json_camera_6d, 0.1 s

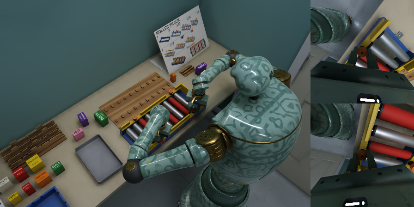R 218 32 1503, -2 61 79, -95 -27 18, 25. L 16 179 1385, -2 62 78, -93 -30 21, 26. Base. Camera 2134, 1 -62 -79
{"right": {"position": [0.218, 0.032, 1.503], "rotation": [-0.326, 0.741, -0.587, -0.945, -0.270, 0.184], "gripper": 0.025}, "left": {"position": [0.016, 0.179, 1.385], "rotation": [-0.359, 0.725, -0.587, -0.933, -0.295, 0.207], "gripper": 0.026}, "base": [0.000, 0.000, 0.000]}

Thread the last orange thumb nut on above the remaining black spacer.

{"right": {"position": [0.217, 0.033, 1.506], "rotation": [-0.691, 0.557, -0.460, -0.722, -0.556, 0.412], "gripper": 0.021}, "left": {"position": [0.016, 0.180, 1.389], "rotation": [-0.258, 0.755, -0.603, -0.966, -0.215, 0.145], "gripper": 0.041}, "base": [0.000, 0.000, 0.000]}
